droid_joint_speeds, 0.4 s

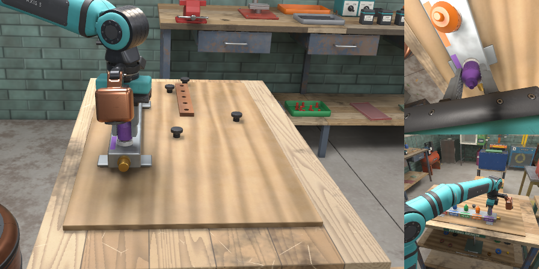R joints 25 8 92 0 79 70, 677 -288 90, 0 -1 -100, 100 -8 0, 31. Camera 789 -1308 525, 5 92 -40, 100 -4 5

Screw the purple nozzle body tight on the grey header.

[0.00, 0.00, 0.00, 0.00, 0.01, 2.09, 0.76]
